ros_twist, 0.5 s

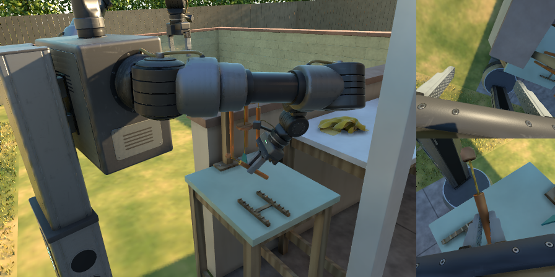R 435 -153 138, -46 44 -77, 55 82 14, 15. L 531 346 470, 0 0 -100, 0 -100 0, 110. Base. Camera -205 -739 631, 57 72 -40, 77 -64 -5

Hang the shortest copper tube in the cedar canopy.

right_twist: {linear: {x: 0.021, y: 0.061, z: 0.097}, angular: {x: 0.38, y: 0.54, z: -0.29}}
right_gripper: {position: 0.000}
left_twist: {linear: {x: 0.000, y: 0.000, z: 0.000}, angular: {x: 0.00, y: 0.00, z: 0.00}}
left_gripper: {position: 0.110}
cmd_vel: {linear: {x: 0.000, y: 0.000}, angular: {z: 0.000}}
